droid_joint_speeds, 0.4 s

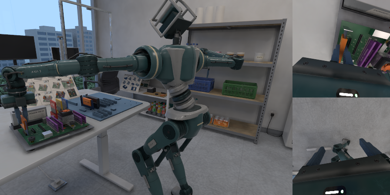R joints 93 134 -78 131 -82 102 -118, 141 -498 188, 1 1 -100, -91 -42 -1, 110. L joints 83 94 -94 46 98 -82 -42, 231 776 92, 1 0 -100, 11 -99 0, 12. Torso joints 312. Base. Camera -645 826 413, 72 -64 -28, -66 -75 3

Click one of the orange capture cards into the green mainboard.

[0.00, 0.00, 0.01, 0.01, 0.01, 0.01, 0.01, 0.00, -0.05, -0.04, -0.07, -0.06, 0.10, 0.07, -0.03, 1.00, 0.000, 0.000, 0.000, 0.000]
